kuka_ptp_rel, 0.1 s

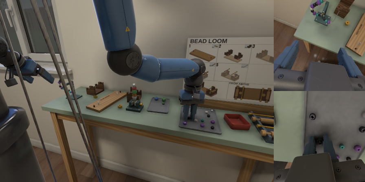R joints 65 1 83 0 -84 -58, 232 -538 839, 0 0 -100, -11 -99 0, 21. L joints -21 -33 130 -7 -54 11, 372 127 1008, 67 -15 -73, -22 -98 0, 94. Torso joints 831. Base. Camera -312 -246 1197, 92 -10 -37, -11 -99 -2

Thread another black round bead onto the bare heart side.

R: PTP_REL {A1 -0.01, A2 0.04, A3 -0.09, A4 0.00, A5 0.04, A6 0.00}
R: GRIP(0.0)
